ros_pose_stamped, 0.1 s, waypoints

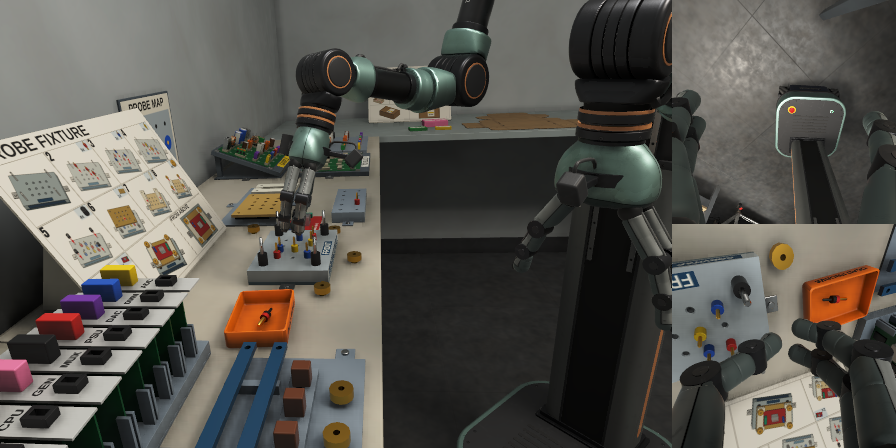R 590 -211 104, 39 10 -92, 63 69 35, 6, tips 0 -10 144, 12 14 146, -12 11 145. L 484 183 114, 0 0 -100, 0 -100 0, 126, tips 0 75 145, 12 -74 147, -12 -74 147. Base. Camera 941 367 348, -56 -75 -35, -79 61 -5
right_pose: {position: {x: 0.5903, y: -0.2113, z: 0.1040}, orientation: {x: 0.373, y: 0.905, z: 0.123, w: 0.165}}
right_gripper: {position: 0.0059}
right_thumb: {thumb_x: 0.0000, thumb_y: -0.0104, thumb_z: 0.1437}
right_index: {index_x: 0.0115, index_y: 0.0143, index_z: 0.1456}
right_middle: {middle_x: -0.0115, middle_y: 0.0108, middle_z: 0.1455}
left_pose: {position: {x: 0.4837, y: 0.1827, z: 0.1141}, orientation: {x: 1.000, y: 0.000, z: -0.001, w: 0.000}}
left_gripper: {position: 0.1261}
left_thumb: {thumb_x: 0.0000, thumb_y: 0.0752, thumb_z: 0.1454}
left_index: {index_x: 0.0115, index_y: -0.0741, index_z: 0.1465}
left_middle: {middle_x: -0.0115, middle_y: -0.0741, middle_z: 0.1465}
base: {forward: 0.0000, left: 0.0000, turn_left: 0.000}

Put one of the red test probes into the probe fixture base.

right_pose: {position: {x: 0.4841, y: -0.2848, z: 0.1063}, orientation: {x: 0.090, y: 0.987, z: 0.044, w: 0.122}}
right_gripper: {position: 0.0133}
right_thumb: {thumb_x: 0.0000, thumb_y: -0.0155, thumb_z: 0.1454}
right_index: {index_x: 0.0115, index_y: 0.0144, index_z: 0.1466}
right_middle: {middle_x: -0.0115, middle_y: 0.0144, middle_z: 0.1466}
left_pose: {position: {x: 0.4836, y: 0.1825, z: 0.1144}, orientation: {x: 1.000, y: 0.000, z: 0.000, w: 0.000}}
base: {forward: 0.0003, left: 0.0000, turn_left: 0.001}
